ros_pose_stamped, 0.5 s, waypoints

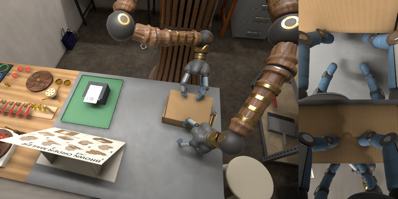R 576 68 120, 76 -6 -65, 52 66 54, 67, tips 0 -43 179, 44 0 179, 0 43 178, -43 0 179. L 773 84 49, -32 -33 -89, -61 79 -7, 90, tips 0 55 179, 54 0 179, 0 -55 179, -54 0 178. Base. Camera 1058 -45 862, -49 -12 -86, -18 98 -4
right_pose: {position: {x: 0.5756, y: 0.0676, z: 0.1204}, orientation: {x: 0.384, y: 0.823, z: 0.146, w: 0.392}}
right_gripper: {position: 0.0667}
right_thumb: {thumb_x: 0.0000, thumb_y: -0.0430, thumb_z: 0.1789}
right_index: {index_x: 0.0443, index_y: -0.0005, index_z: 0.1791}
right_middle: {middle_x: 0.0001, middle_y: 0.0433, middle_z: 0.1784}
right_ring: {ring_x: -0.0429, ring_y: 0.0003, ring_z: 0.1787}
left_pose: {position: {x: 0.7725, y: 0.0839, z: 0.0493}, orientation: {x: 0.306, y: -0.922, z: 0.111, w: 0.212}}
left_gripper: {position: 0.0898}
left_thumb: {thumb_x: 0.0000, thumb_y: 0.0548, thumb_z: 0.1791}
left_index: {index_x: 0.0543, index_y: -0.0004, index_z: 0.1788}
left_middle: {middle_x: -0.0002, middle_y: -0.0545, middle_z: 0.1788}
left_ring: {ring_x: -0.0543, ring_y: 0.0005, ring_z: 0.1784}
base: {forward: 0.0000, left: 0.0000, turn_left: 0.000}

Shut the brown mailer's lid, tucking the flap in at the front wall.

right_pose: {position: {x: 0.5654, y: 0.0679, z: 0.0843}, orientation: {x: 0.401, y: 0.860, z: 0.111, w: 0.297}}
right_gripper: {position: 0.0663}
right_index: {index_x: 0.0437, index_y: 0.0000, index_z: 0.1794}
right_middle: {middle_x: -0.0002, middle_y: 0.0426, middle_z: 0.1785}
right_ring: {ring_x: -0.0428, ring_y: 0.0000, ring_z: 0.1787}
left_pose: {position: {x: 0.7722, y: 0.0840, z: 0.0487}, orientation: {x: 0.306, y: -0.922, z: 0.111, w: 0.210}}
left_gripper: {position: 0.0906}
left_thumb: {thumb_x: 0.0000, thumb_y: 0.0550, thumb_z: 0.1792}
left_index: {index_x: 0.0552, index_y: 0.0015, index_z: 0.1789}
left_middle: {middle_x: -0.0002, middle_y: -0.0548, middle_z: 0.1784}
left_ring: {ring_x: -0.0544, ring_y: 0.0005, ring_z: 0.1784}
base: {forward: 0.0000, left: -0.0001, turn_left: 0.000}
